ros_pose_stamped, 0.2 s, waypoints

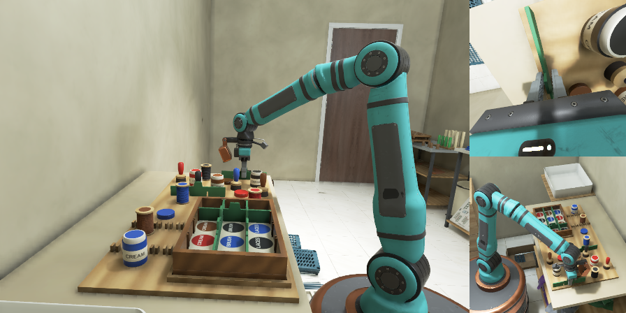R 467 -483 35, 0 0 -100, 12 99 0, 16. Camera 619 707 366, -9 -97 -21, -100 9 3
pose: {position: {x: 0.4668, y: -0.4828, z: 0.0350}, orientation: {x: 0.061, y: 0.998, z: 0.000, w: 0.000}}
gripper: {position: 0.0158}

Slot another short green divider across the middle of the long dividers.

pose: {position: {x: 0.4669, y: -0.4827, z: 0.0348}, orientation: {x: 0.061, y: 0.998, z: 0.000, w: 0.000}}
gripper: {position: 0.0003}
